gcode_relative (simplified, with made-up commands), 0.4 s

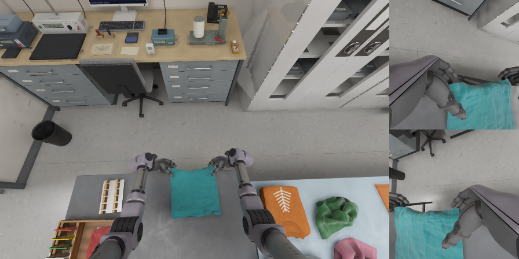R 377 -107 806, -49 76 -42, 66 0 -76, 63, tips 9 -9 123, 24 80 126, 5 57 125, -11 40 66, -27 38 60. L 378 121 806, -44 -80 -41, -66 -2 75, 63, tips 9 9 123, 23 -80 126, 5 -57 126, -11 -40 66, -27 -38 60. Base. Camera 220 -2 1732, 41 -1 -91, -3 -100 0

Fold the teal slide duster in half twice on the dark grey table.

T1 G91 G1 X1.4 Y-0.6 Z7.1 A0.1 B-2.0 C-0.4 S62.9
T2 G91 G1 X-0.3 Y-0.6 Z5.9 A0.0 B-1.5 C-0.1 S62.2
